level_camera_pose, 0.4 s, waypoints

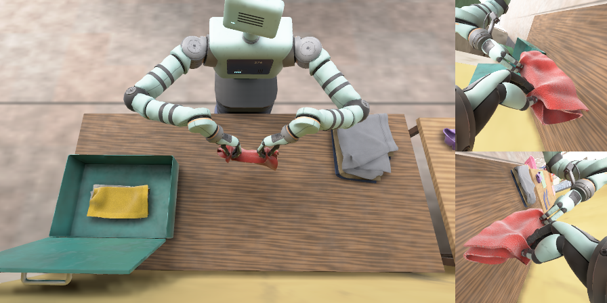R 2 866 293, 0 93 -38, 100 0 0, 5, tips 15 33 104, 20 50 105, 4 50 105. L 146 865 293, -1 93 -37, 100 1 -1, 5, tips 11 -40 102, 18 -54 105, 4 -61 105. Base. Camera 1135, -1 94 33, 100 1 0
R500717323500593462600500500005t500500500i500500500m500500500 L536716323499593463600501499005t500500500i500500500m500500500 B500500500

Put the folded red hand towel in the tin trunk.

R500708318500591459600500499000t503531483i497479490m500489495 L537708317500591459600500499000t506476485i499520492m500511496
